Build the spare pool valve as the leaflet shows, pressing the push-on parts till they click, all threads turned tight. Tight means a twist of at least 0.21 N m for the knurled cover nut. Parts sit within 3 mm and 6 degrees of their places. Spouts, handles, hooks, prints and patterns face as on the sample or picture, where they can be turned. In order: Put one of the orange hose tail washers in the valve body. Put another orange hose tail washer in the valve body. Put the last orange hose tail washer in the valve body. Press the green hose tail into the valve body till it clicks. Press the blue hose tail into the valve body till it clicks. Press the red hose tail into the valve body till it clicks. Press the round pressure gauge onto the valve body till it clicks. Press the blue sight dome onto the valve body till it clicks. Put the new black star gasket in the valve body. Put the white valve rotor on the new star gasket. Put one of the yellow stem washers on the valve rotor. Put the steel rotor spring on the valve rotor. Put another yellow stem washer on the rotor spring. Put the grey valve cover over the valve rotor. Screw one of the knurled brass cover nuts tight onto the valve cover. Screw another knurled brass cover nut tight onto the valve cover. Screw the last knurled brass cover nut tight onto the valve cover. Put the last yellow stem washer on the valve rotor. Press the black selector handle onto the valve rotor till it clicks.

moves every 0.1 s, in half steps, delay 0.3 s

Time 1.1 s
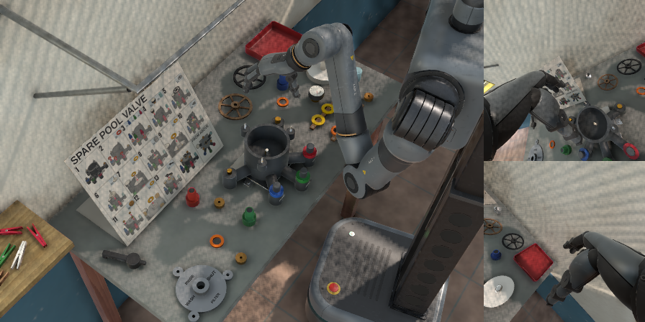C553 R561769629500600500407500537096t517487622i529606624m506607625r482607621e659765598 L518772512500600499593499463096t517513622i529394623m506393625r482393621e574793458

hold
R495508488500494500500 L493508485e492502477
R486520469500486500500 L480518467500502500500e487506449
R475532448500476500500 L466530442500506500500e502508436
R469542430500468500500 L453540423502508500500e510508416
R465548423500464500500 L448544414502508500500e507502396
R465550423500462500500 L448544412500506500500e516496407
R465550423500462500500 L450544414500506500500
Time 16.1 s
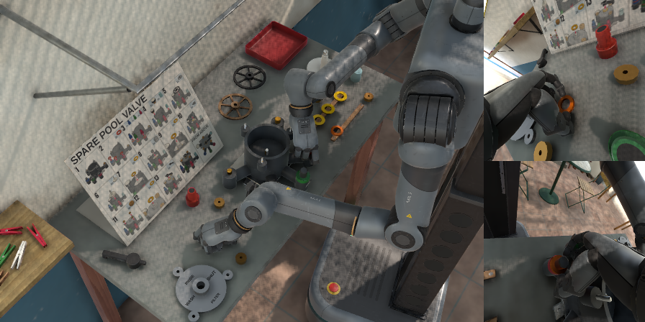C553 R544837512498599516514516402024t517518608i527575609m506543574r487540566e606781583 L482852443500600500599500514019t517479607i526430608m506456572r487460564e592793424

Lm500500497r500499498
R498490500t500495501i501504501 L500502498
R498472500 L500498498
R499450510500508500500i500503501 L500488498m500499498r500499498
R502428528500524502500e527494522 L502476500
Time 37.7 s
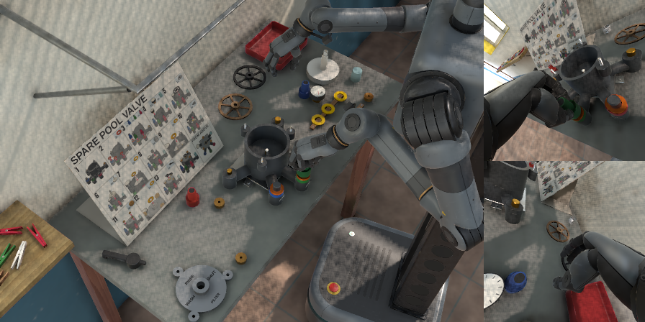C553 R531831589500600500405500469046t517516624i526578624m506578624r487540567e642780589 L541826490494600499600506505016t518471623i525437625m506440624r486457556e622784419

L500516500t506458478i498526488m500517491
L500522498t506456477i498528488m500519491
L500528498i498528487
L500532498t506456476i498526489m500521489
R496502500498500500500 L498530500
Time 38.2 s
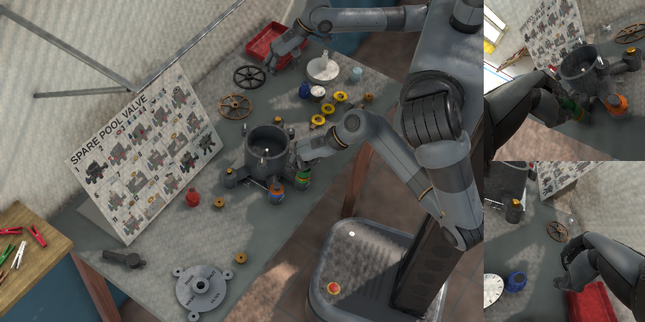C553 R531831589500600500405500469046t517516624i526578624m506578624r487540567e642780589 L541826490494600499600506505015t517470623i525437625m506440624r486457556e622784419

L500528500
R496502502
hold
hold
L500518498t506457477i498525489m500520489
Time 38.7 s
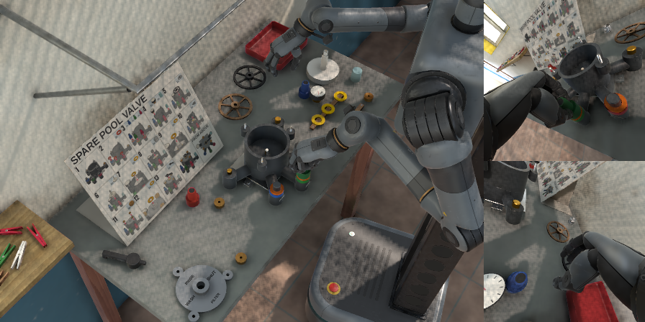C553 R532831589500600499405500469046t517516624i526578624m506578624r487540567e642780589 L541827490493600500600507505015t517470623i525437625m506440624r486457556e622784419

L500508498t506459479i498524490m500519490
L498498500t506460480i498523490
L500492500t505461482i498523491m500518491
L500492500t505462482i498522491
Lm500517491
Lt505463483
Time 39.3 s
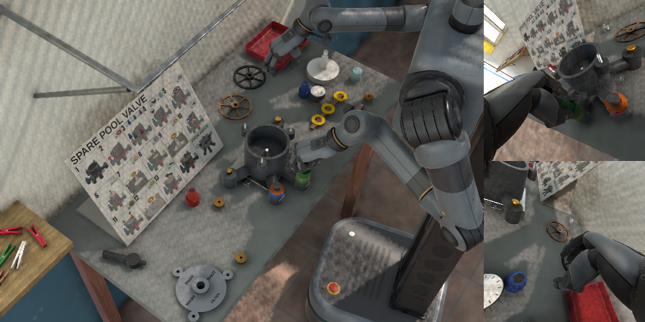C553 R531832589500600499405500469046t517516624i526578624m506578624r487540567e642780590 L542827490494600499600506505015t517470623i525437625m506440624r486457556e622784419

hold
R504498498500498500500 Lt503472489i499517494m500513494
R519490489500482500500 L498498500t501490497i500506498m500505498
R536484478500464500500 L500500500t500500499i500499500m500499500
R554488470500444500500 Lt500500499i500498500
R565496462500432500500 Lt500500499i500498500m500498500
R558508466500438500500 L500502500t500501500i500498500m500498500
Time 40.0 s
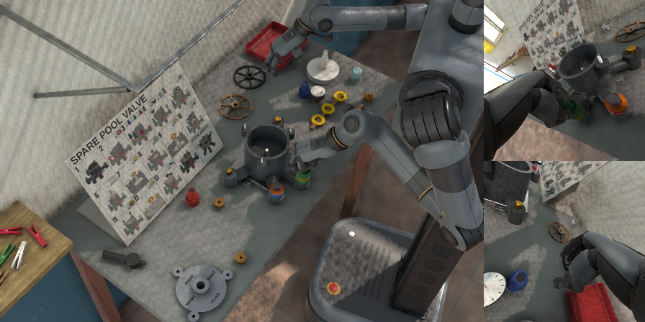C553 R533831588500600499407500464046t517516624i526578624m506578624r487540567e643779591 L541827490495600499600506505016t517471623i525437625m506440624r486457556e622784419

R546518473498454500500 L500498500t500504501i500495500m500494500r500501502
R525514484498474500500 L500478500t500510501i501491500m500487500r500501505
L496456498t500512501i501489500m500486500r500501505e498502504
L478438495500496500500t500508500r500501505e487512517
L455432491500494498500r500501505e458526521
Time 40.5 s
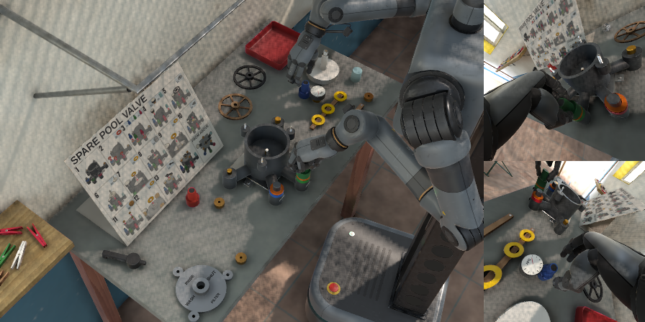C553 R547831580500600500437500423046t517516624i526578624m506578624r487540567e648771598 L541826490494600499600506505023t517474623i525433625m506436625r486457557e622784419

L427450487500490498500r500501504e426536521
L405476483500488498500r500501503e403538513
L395496481500488498500e406530520
R500500500 L393506481500486498500e420522525
L397512481500486498500e419514516
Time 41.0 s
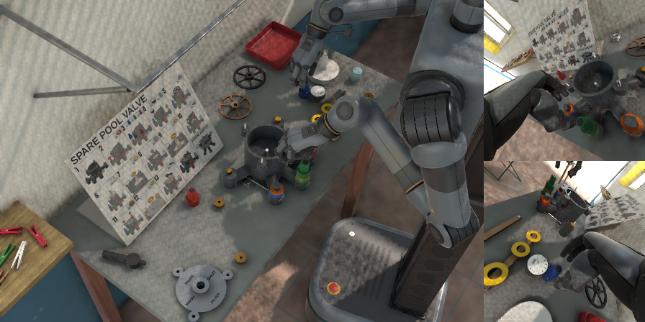C553 R548831579500600500440500420046t517516624i526578624m506578624r487540567e648770598 L529811488495600499599505511046t516485623i526422625m506422625r487459565e608791424

L397516481500486498500e415508508
L397522481500486500500e425504513
L397526481502486500500e435500520
L399532481502488500500e436498522
L399536481500488500500e436494522
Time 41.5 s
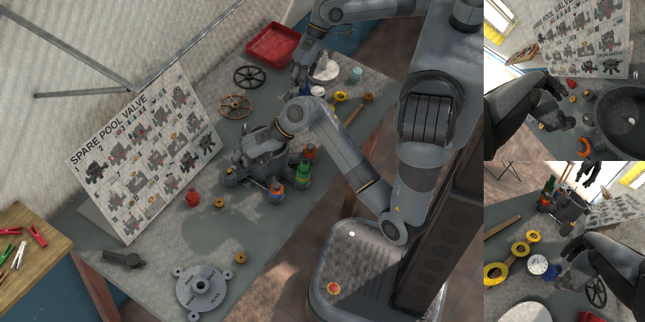C553 R548831579500600500440500420046t517516624i526578624m506578624r487540567e648770598 L503814483498600499598502522046t516485623i526422625m506422625r487460566e589794428

L403542481500486500500e436490522
L409546482500488500500
L429550485500492500500
L455546491500494500500
L480528495
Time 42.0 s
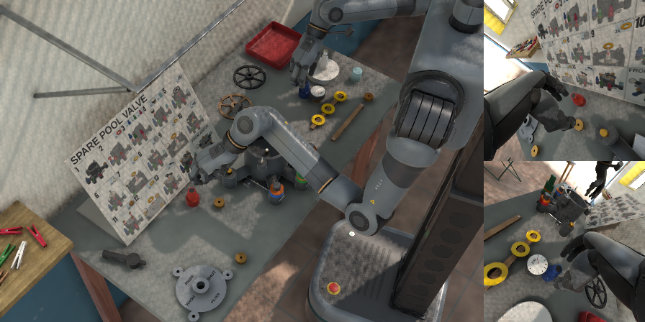C553 R548831579500600500440500420046t517516624i526578624m506578624r487540567e648770598 L476822478500600500594500535046t516485623i526422625m506422625r487460566e570793435

L496510498
hold
hold
R500510498t500503500i500498500m500498500
R500524498t500505500i500496500m500496500
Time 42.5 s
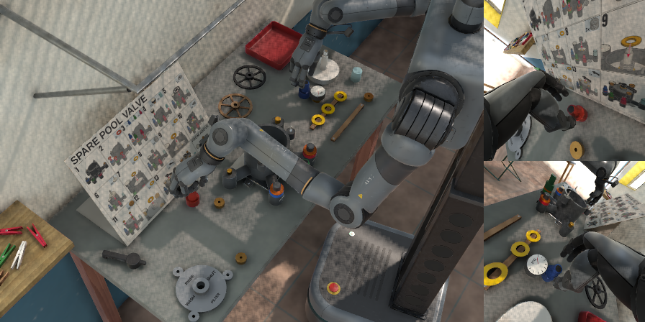C553 R548831579500600500440500420046t517516624i526578624m506578624r487540567e648770598 L464831476500600500592500539047t516485623i526422625m506422625r487460566e563791437

R500534498t500505500i500496500m500496500
R500536498t500505500i500496500m500496500
R500530500t500504500i500496500m500496500
R500520500t500504500i500496500m500496500
Rt500504500i500496500m500496500
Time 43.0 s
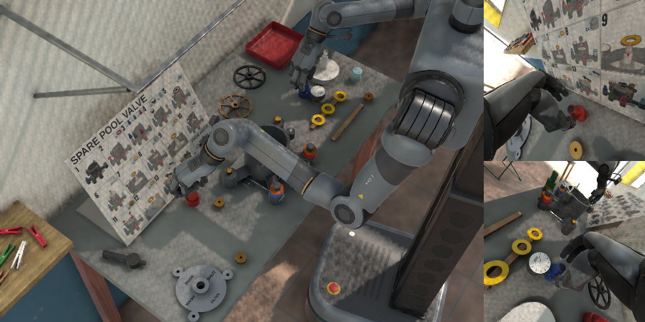C553 R548836579500600500440500420039t517520624i526575624m506575624r487540567e647772597 L464831476500600500592500539047t516485623i526422625m506422625r487460566e563791437

Rt500504500i500496500m500496500
R502500500t500505500i500496500m500496500
Ri500496500m500496500
R500500500t500505499i500496500m500499500
Rt500500499i500496500m500501500
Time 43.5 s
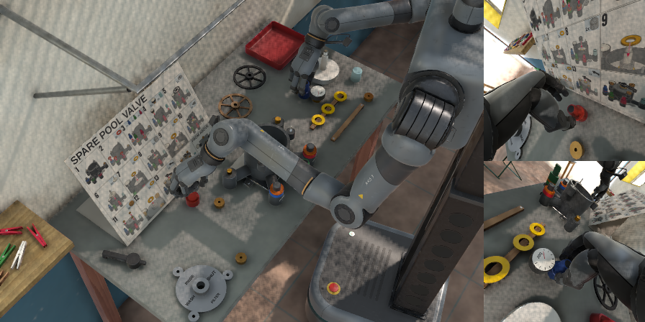C553 R548841579500600500440500420025t517526624i525568624m506568624r487540567e647773596 L464831476500600500592500539047t516485623i526422625m506422625r487460566e563791437

Rt500504499i500499500m500498500
Rt501514496i500495498m500493498r500500498
Rt502516496i500494498r500500497
R500498500t502517495i499493498m500491497r500500497
R500496500t502517495i499492498m500490496r500500497
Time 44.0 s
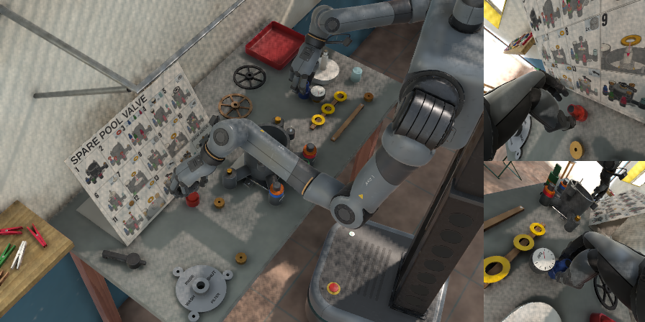C553 R548841579500600500440500420021t517528623i525565625m506567625r487540567e647773596 L464831476500600500592500539047t516485623i526422625m506422625r487460566e563791437

Rt502517495i499491498r500500497
R498496500i499489497m500495498r500500497
R492484499t503517494i499488496r500500497 L500500500
R480472497t503518494r500500497
R457458477m500494498
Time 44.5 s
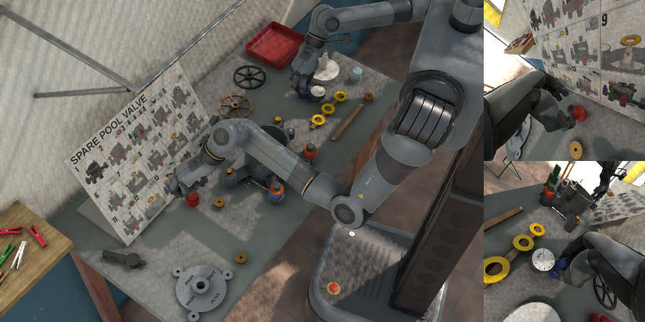C553 R548840579500600500440500420016t516532623i525566625m506563623r487540562e647773596 L464831476500600500592500539047t516485623i526422625m506422625r487460566e563791437

R441446454i499487496r500501498
R445440432t503519494
R457440419r500501499e455518489
R466440411t503520493m500493497r500501499
R472440410i499486496r500501499
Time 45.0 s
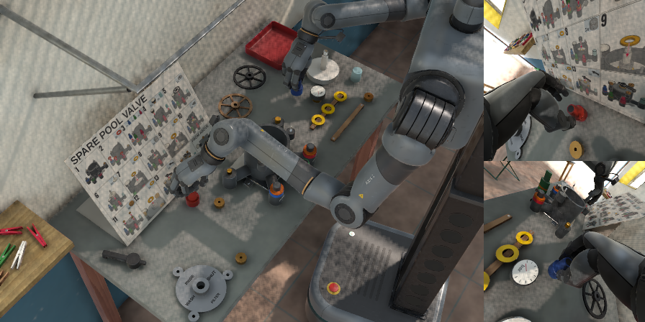C553 R538830572500600500439500420016t516532623i525566624m506563624r487541558e638774597 L464831476500600500592500539047t516485623i526422625m506422625r487460566e563791437

R478444408t504521493r500501499
R478448406
R481450404t504522492
R483452403i499485495m500492497
R485456401
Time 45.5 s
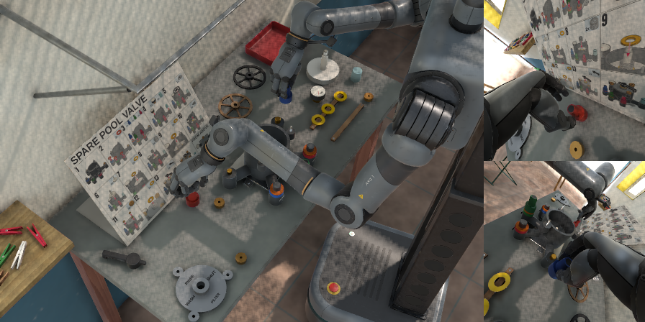C553 R531815550500600500439500420016t516532623i525566625m506563624r486543557e628778594 L464831476500600500592500539047t516485623i526422625m506422625r487460566e563791437

R487460399t504522492i499484495
R487464397e439514452
R489470397
R489480399
R493490429
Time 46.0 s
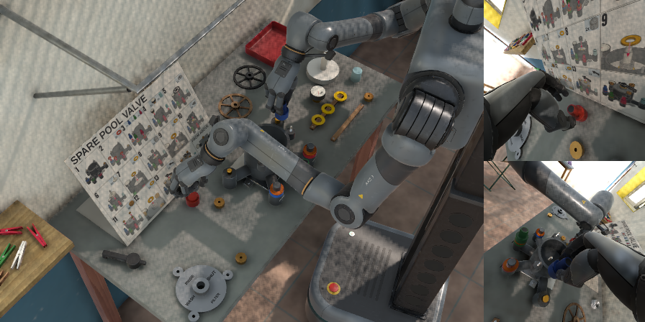C553 R525802520500600500439500420016t517532623i525566625m506562624r486543556e609782583 L464831476500600500592500539047t516485623i526422625m506422625r487460566e563791437

hold
R502500498
hold
hold
L500512500t500497500i500504500m500503500
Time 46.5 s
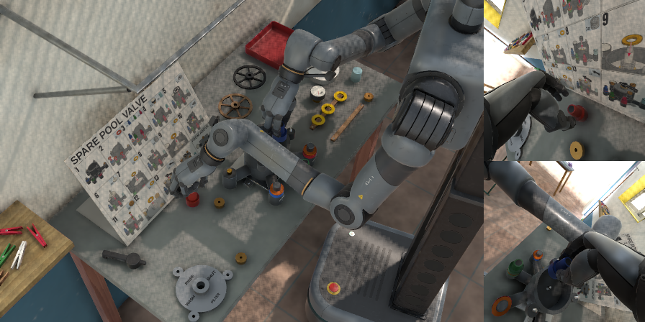C553 R523798502500600500439500420015t517532623i525566625m506562624r486543556e600783576 L464832476500600500592500539047t516485623i526422625m506422625r487460566e563791437

L500526502t500495500i499506500m500505500
L502536502t500495500i499506499m500505500
L502540502t500496500i499507499m500505500
L502534502t500496500i499506500m500505500
L500522500t500496500m500505500
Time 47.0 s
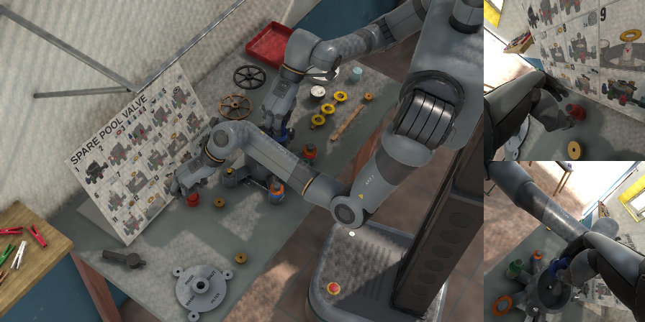C553 R523798503500600500439500420015t517532623i525566625m506562624r486543556e601783576 L464835476500600500592500539039t517482623i526427625m506426625r487460566e564792438

L500510500t500496500i500504500m500505500
Lt500496500i499506500m500505500
Lt500496500m500505500
L500500500t500495500i499505500m500505500
Lt501500500i499506500m500500499
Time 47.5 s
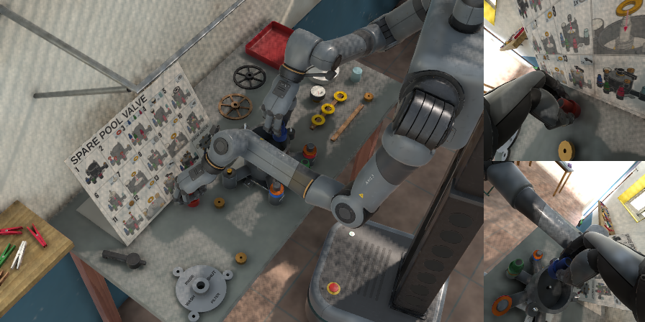C553 R523798503500600500439500420015t517532623i525566625m506562624r486543556e601783576 L465842476500600500592500539026t517476624i525435625m506433625r487460566e564792438

Lt500498499i500502499m500502499
Lt501488497i500505498m500506498r500500499
Lt502477493i499509496m500510496r500500497
Lt503471491i499513496m500513495
L502500500t503473491i499513495m500514494r500500497
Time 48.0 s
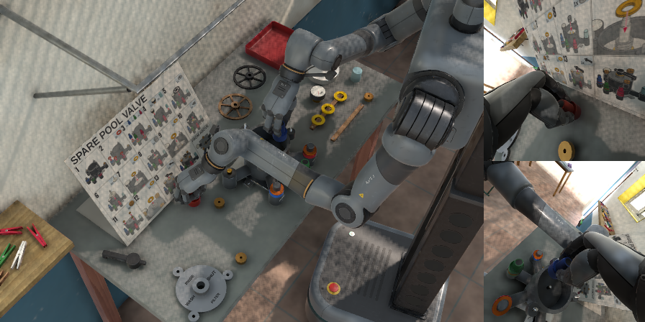C553 R524798503500600500439500420015t517532623i525566625m506562624r486543556e601783576 L464842476500600500592500539022t516476624i525439625m506436624r487460566e564792438

L500494500t504475492i499516494m500509496r500500497
L500480498500506500500t504476492r500500497
L504464496500516500500r500500497
L511458489500538500500
R500500496 L515458483500562500500r500499497e513490421
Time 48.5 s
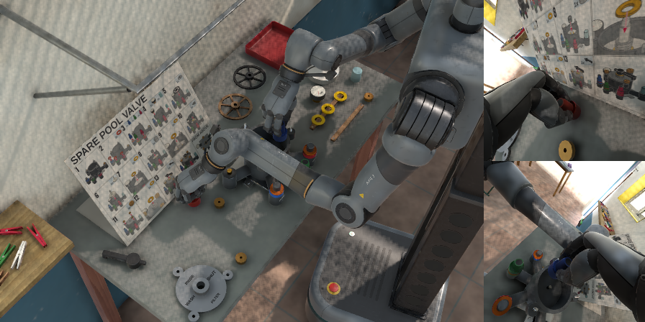C553 R523798503500600500439500420015t517532623i525566625m506562624r486543556e601783576 L465840476500600500592500538016t516472623i525438625m506440623r487460562e564792437

R499508480 L517462479500572500500e508482406
R499518462 L517466479500574500500e504472408
R496538444 L517468479500574500500r500499499
R495556433 L517468481502574500500
R497566430 L517472481502574500500
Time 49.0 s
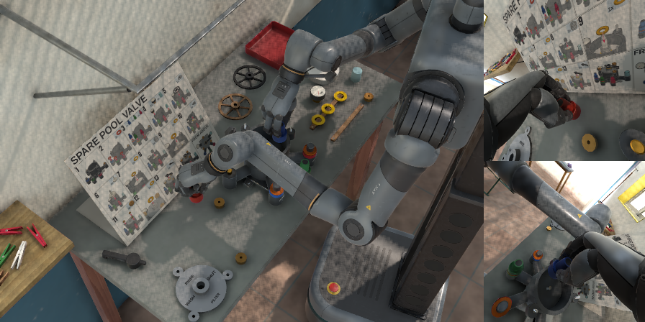C553 R523799501500600500439500420015t517532623i525566625m506562624r486543556e600784575 L467831473500600500600500498016t516472623i525438625m506440623r487459558e567790423

R497568434e484500477 L517476481502574500500
R498560448498498502500e483496489 L515482481500568498500
R498546468 L511490485500556498500
R501526486 L507496490502534500500
L502498496502512500500
